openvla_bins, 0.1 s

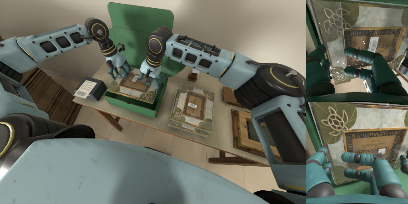R -33 -101 515, -25 41 88, -92 -39 -8, 32, tips 19 -66 129, 19 -17 103, -19 -17 103, -19 -66 129. L -140 -131 533, 26 55 79, 92 12 -38, 36, tips 19 -16 115, 19 -68 127, -19 -68 127, -19 -17 103. Base. Camera 542, 0 -50 -87

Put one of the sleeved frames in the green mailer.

129 133 138 128 128 128 39 128 128 128 128 128 128 128 128 128 128 128 128 129 133 138 128 128 128 48 128 128 128 128 128 128 128 128 128 128 128 128 128 128 128
